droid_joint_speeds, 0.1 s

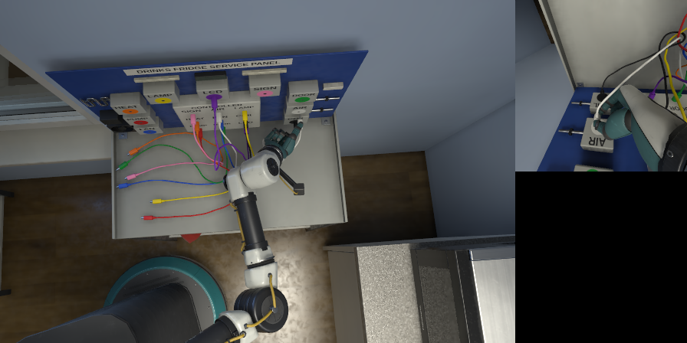R joints 3 56 85 22 -59 -117, 452 -698 181, 60 -79 -15, 1 20 -98, 0, tips 15 36 124, 16 57 126, 7 45 62, -10 43 56, -22 42 51. Torso joints 440. Base. Camera 185 -498 1270, 17 -5 -98, -30 -95 0

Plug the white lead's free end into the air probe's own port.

[0.07, 0.04, -0.02, 0.20, -0.02, -0.28, 1.00, 0.000, 0.000, 0.000, 0.000, 0.000, 0.000, 0.000, 0.000, 0.000, 0.000, 0.000, 0.000, 0.000, 0.000, 0.000, 0.000, 0.000, 0.000, 0.00]
